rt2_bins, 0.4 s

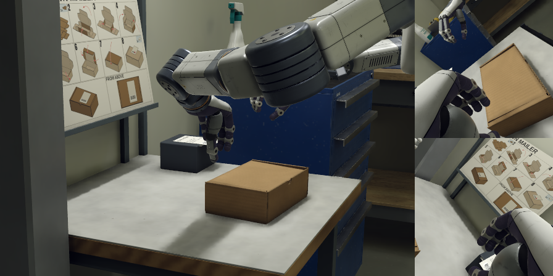R 486 -186 176, 41 28 -87, 67 56 50, 31, tips 15 24 124, 21 70 125, 4 70 125, -12 71 122, -27 73 110. L 460 173 155, 0 -21 -98, 1 98 -21, 36, tips 15 -21 125, 21 -72 125, 4 -73 125, -13 -73 122, -27 -75 109. Base. Camera -64 1410 477, 40 -89 -22, -91 -41 1

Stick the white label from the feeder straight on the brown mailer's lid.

0 146 112 130 151 109 77 174 128 128 128 128 128 128 128 128 128 128 128 128 128 128 128 128 128 128 128 128 128 159 128 128 128 128 128 128 128 128 128 128 128 128 128 128 128 128 128 128
